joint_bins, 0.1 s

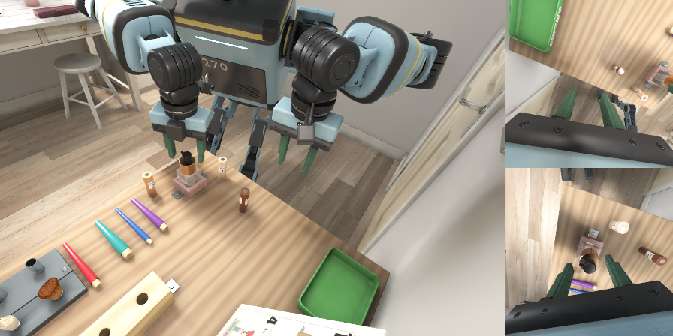R joints 143 -5 -109 66 -62 80 56, 541 70 111, -1 0 -100, -16 99 0, 58. L joints 144 52 -97 95 -76 99 -146, 533 311 176, -1 0 -100, -16 -99 0, 42. Torso joints 319. Base. Camera 915 315 520, -69 -16 -71, -32 94 10

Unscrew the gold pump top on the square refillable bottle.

128 128 124 131 128 122 152 121 128 128 128 128 128 128 128 98 128 128 128 128
